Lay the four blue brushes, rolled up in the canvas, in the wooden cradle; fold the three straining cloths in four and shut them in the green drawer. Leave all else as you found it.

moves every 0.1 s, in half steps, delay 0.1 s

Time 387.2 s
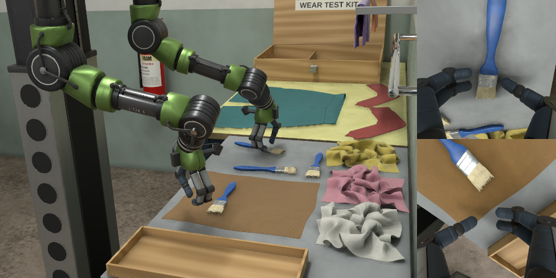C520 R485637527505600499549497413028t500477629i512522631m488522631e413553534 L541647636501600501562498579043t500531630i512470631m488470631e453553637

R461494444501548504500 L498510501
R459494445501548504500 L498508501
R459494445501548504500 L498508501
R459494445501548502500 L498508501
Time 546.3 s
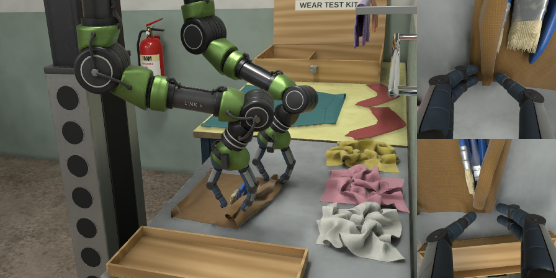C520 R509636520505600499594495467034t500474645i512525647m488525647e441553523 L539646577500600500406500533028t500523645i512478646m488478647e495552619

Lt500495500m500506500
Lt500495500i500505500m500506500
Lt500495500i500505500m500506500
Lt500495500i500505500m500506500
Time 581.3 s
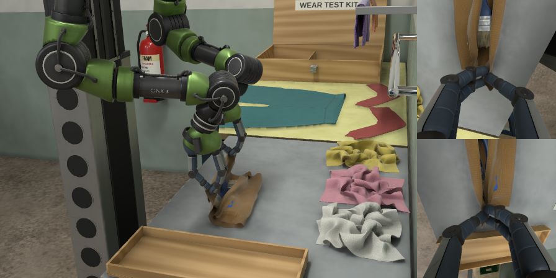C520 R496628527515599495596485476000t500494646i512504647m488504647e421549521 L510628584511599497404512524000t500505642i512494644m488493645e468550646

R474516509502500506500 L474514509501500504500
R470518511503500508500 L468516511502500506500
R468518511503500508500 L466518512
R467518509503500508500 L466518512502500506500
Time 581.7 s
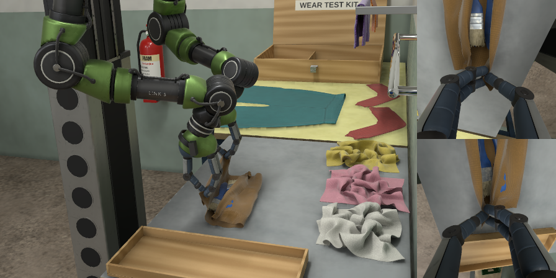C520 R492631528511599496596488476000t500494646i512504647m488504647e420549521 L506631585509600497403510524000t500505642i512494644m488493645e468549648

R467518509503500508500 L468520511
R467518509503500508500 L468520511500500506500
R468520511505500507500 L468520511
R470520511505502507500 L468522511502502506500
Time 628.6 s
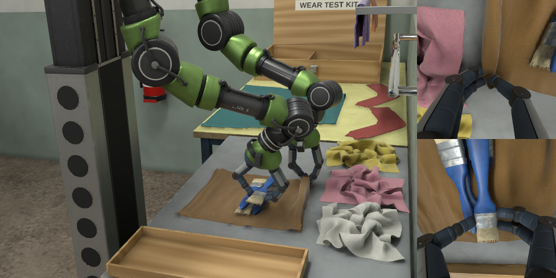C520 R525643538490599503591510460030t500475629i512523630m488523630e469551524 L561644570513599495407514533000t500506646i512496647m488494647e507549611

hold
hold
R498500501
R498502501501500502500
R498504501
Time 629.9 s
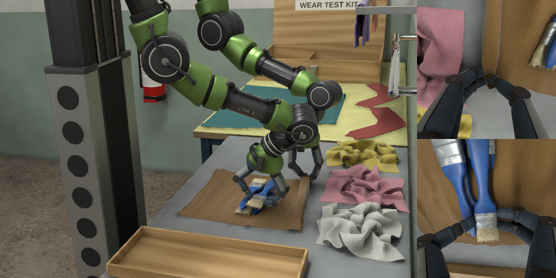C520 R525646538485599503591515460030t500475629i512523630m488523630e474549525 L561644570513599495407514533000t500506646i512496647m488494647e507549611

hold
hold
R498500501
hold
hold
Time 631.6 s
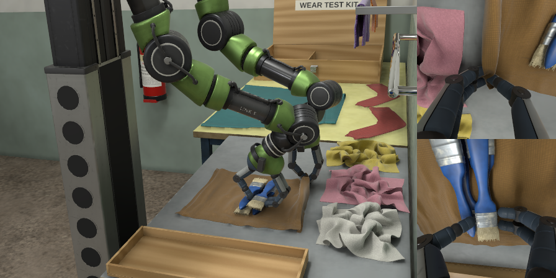C520 R525646538484599503591515460035t500474629i512526631m488525631e476549525 L561644570513599495407514533000t500506646i512496647m488494647e507549611

hold
hold
R497490499499500492500
R495478498499500484500
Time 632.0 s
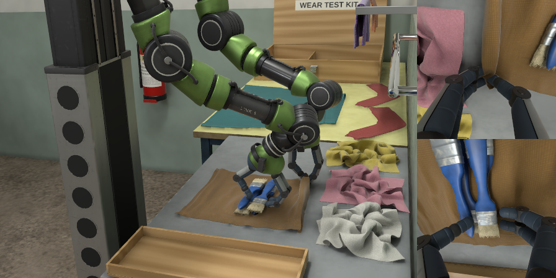C520 R525646538485599503591515460039t500472629i512528631m488528631e476549525 L561644570513599495407514533000t500506646i512496647m488494647e507549611

R495464491496498476500
R495456485495494472500
R500454475493494473500
R503460465491492475500
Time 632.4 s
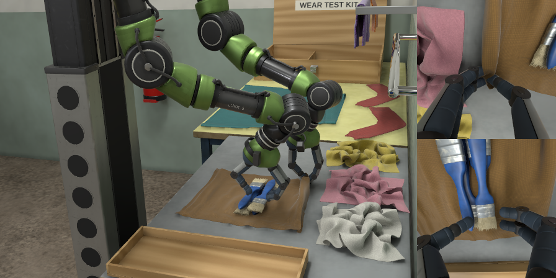C520 R525641537497600501592503462039t500472629i512528631m488528631e466551524 L561644570513599495407514533000t500506646i512496647m488494647e507549611

R511470458493494481500
R518480454495496487500t500499501
R523488452497496491500
R525492451495498493500
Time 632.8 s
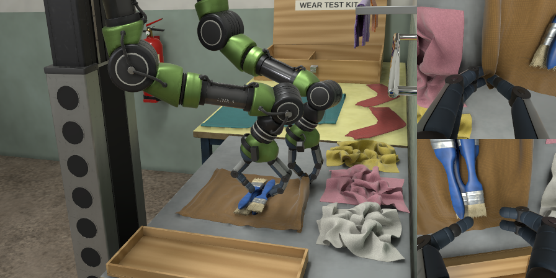C520 R527636530507600498593493465039t500471629i512528631m488528631e458553523 L561644570513599495407514533000t500506646i512496647m488494647e507549611

R525494449495498493500
R523494450495498493500
R522494454
R520494459498498494500
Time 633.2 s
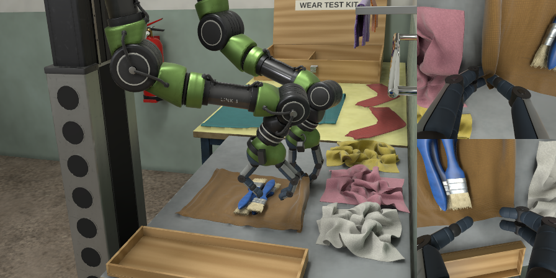C520 R532635522511599496593489466040t500471630i512528631m488528631e459552522 L561644570513599495407514533000t500506646i512496647m488494647e507549611

R516496467
R510496475499498496500
R505498485
R502498493
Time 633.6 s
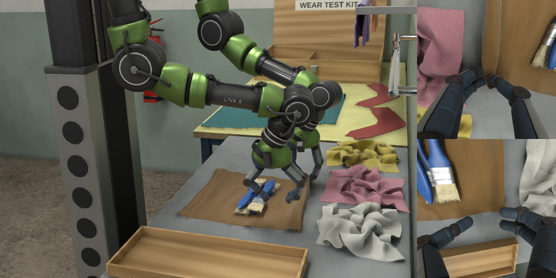C520 R534635517513599496593486467040t500471630i512528631m488528631e461552522 L561644570513599495407514533000t500506646i512496647m488494647e507549611

hold
R500498500
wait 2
Rt500498502i500502502m500502502
Rt500488510i500512510m500512510
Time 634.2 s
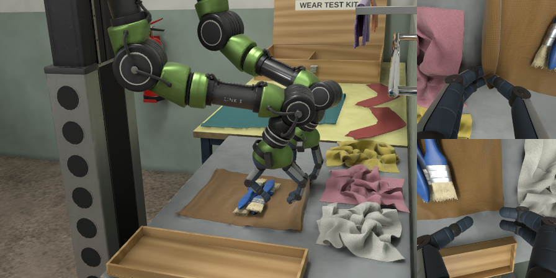C520 R535634516513599496593486467040t500470630i512528631m488528631e461552521 L561644570513599495407514533000t500506646i512496647m488494647e507549611

Rt500472516i500528516m500528516
Rt500463513i500534513m500534513
Rt500469506i500528506m500529506
Rt500483500
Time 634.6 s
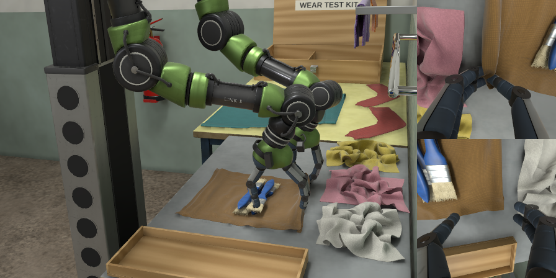C520 R535634516513599495593486467105t500437647i512560647m488560647e461552521 L561644570513599495407514533000t500506646i512496647m488494647e507549611

Rt500492499i500510499m500510499
Rt500497499
hold
Rt500508500i500491500m500491500
R500502500t500512500i500488500m500488500
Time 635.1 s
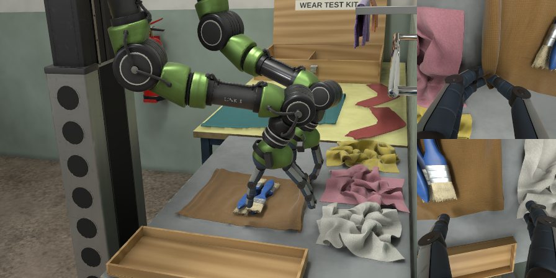C520 R535634516513599496593486467126t500425646i512574647m488574647e461552521 L561644570513599495407514533000t500506646i512496647m488494647e507549611

R504504499501500502500t500511500i500489500m500489500
R507506495t500510499i500490499m500490499
R509506495501500504500t500511500i500489500m500489500
R509508495501500504500t500511500i500489500m500489500
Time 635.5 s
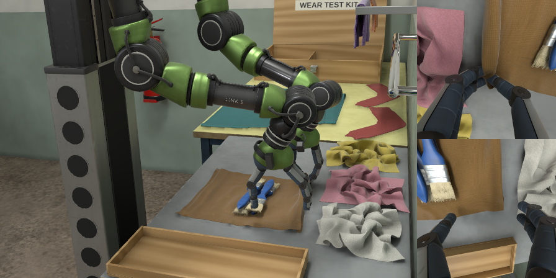C520 R536635516513599496594487467103t500439646i512559647m488559647e463552521 L561644570513599495407514533000t500506646i512496647m488494647e507549611

R509508495501500504500t500512500i500488500m500488500
R509508495501500504500t500511500i500489500m500489500
R509508495501500504500t500511500i500488500m500489500
R509508495501500504500t500511500i500488500m500488500
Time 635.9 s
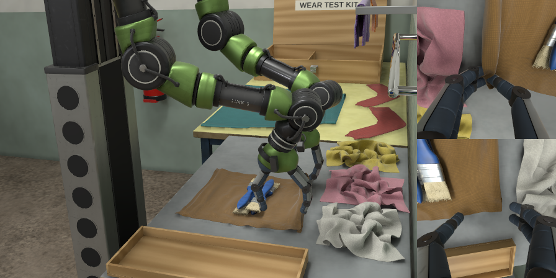C520 R537636515510599496594489467075t500453646i512545647m488545647e466551521 L561644570513599495407514533000t500506646i512496647m488494647e507549611

R509506497501500504500t500512500i500488500m500488500
R509508495501500504500t500512500i500488500m500488500
R509508495501500504500t500512500i500488500m500488500
R509508495501500504500t500513500i500487500m500487500
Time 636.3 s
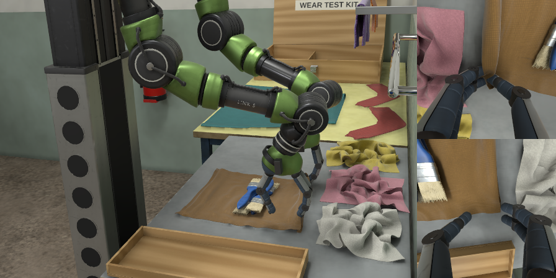C520 R539638514508600497594491467047t500467646i512531647m488531647e470550520 L561644570513599495407514533000t500506646i512496647m488494647e507549611

R509506495t500503499i500498499m500498499
R507506495501500504500t500510497i500492498m500492498
R507504495t500503500i500498500m500497500
R504504499t500509498i500493499m500493499
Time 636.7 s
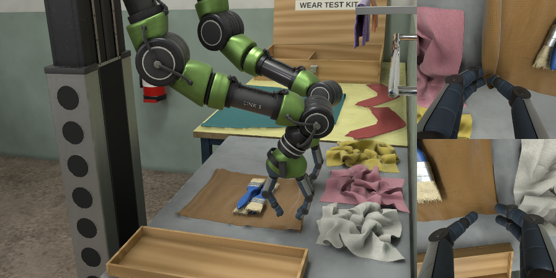C520 R540639513506600498594493467027t500477645i512522646m488522646e474549519 L561644570513599495407514533000t500506646i512496647m488494647e507549611

R502502499t500500501i500499501m500499501
Rt500504499i500497499m500497499
Rt500510496i500492497m500492497
Rt500501500i500498500m500498500
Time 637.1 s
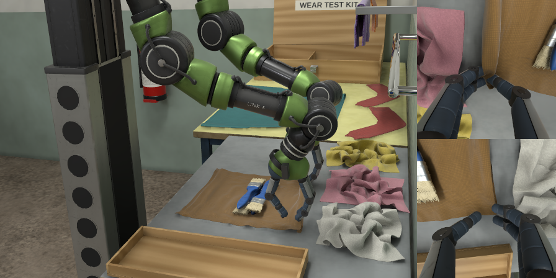C520 R541640513505600498594494467017t500483644i512517646m488517646e476549519 L561644570513599495407514533000t500506646i512496647m488494647e507549611

Rt500503499i500496499m500496499
Rt500493503i500504502m500504502
hold
hold
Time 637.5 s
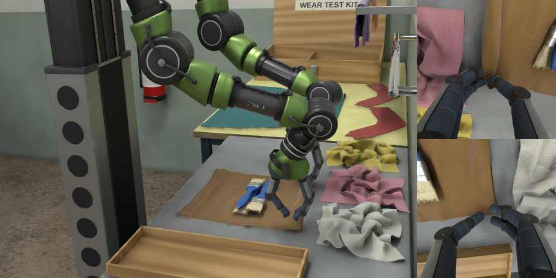C520 R541640513505600498594494467010t500487643i512513645m488513645e476549519 L561644570513599495407514533000t500506646i512496647m488494647e507549611

R502504499
R506508498
R509516497
R511520496499500503500
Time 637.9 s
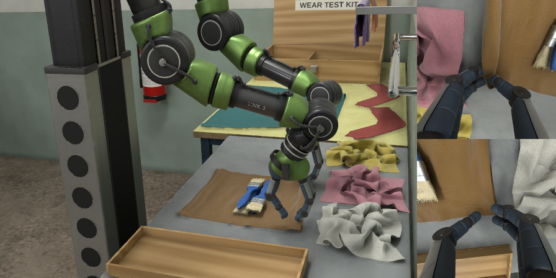C520 R542641513505600498594494467017t500482645i512516646m488517646e477548519 L561644570513599495407514533000t500506646i512496647m488494647e507549611

R509522497
R508520497
R502518499500498500500
R500514500
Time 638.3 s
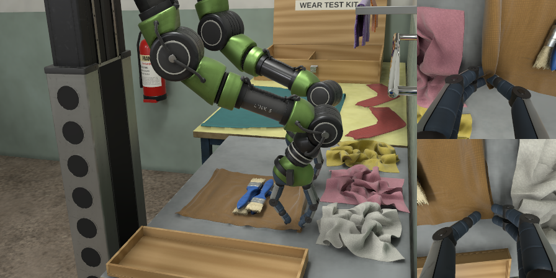C520 R543644512504600498594495467018t500482645i512517646m488517646e482546518 L561644570513599495407514533000t500506646i512496647m488494647e507549611

hold
hold
hold
hold
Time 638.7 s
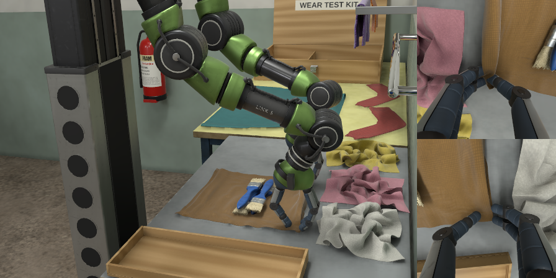C520 R544646512504600498595495468018t500482645i512517646m488517646e484546518 L561644570513599495407514533000t500506646i512496647m488494647e506549611

R498500501
R498502501
R498506501
R498506501
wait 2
Rt500499501
